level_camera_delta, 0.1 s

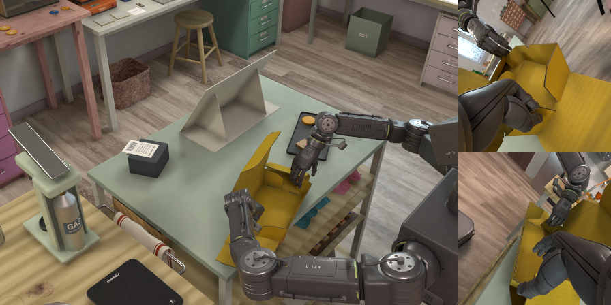R 268 1125 1269, 5 100 5, -73 7 -68, 60, tips 12 3 104, 17 75 106, 3 76 105, -10 76 102, -23 75 92. L 82 1181 1116, -18 98 12, -66 -4 -75, 0, tips 11 -31 103, 17 -41 105, 3 -41 105, -10 -40 102, -21 -39 91. Base. Camera 2027, 1 62 78, 100 -1 0

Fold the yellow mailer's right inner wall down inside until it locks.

R495491498501506502501t500500500i500500500m500500500r500500500l499503499 L499503500499500500500t503470484i498519490m500504498r500502499l501502499 B500500500
